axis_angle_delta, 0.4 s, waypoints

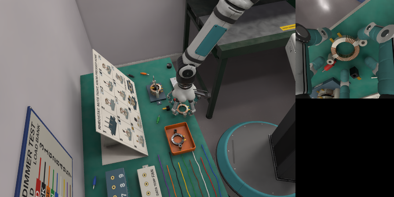R 559 89 32, 0 0 -100, 93 37 0, 78, tips 0 -47 147, 44 -15 147, 27 38 147, -27 38 147, -44 -14 147. Camera 555 717 884, 16 -60 -78, -98 -17 -7

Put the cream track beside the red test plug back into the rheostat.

position: 0.0 0.0 -1.8; rotation: -0.45 0.89 -0.06 0.2; gripper: 8.1; thumb: 0.0 -0.1 0.0; index: 0.2 -0.1 0.0; middle: 0.1 0.1 0.0; ring: -0.1 0.1 0.0; little: -0.2 0.0 0.0
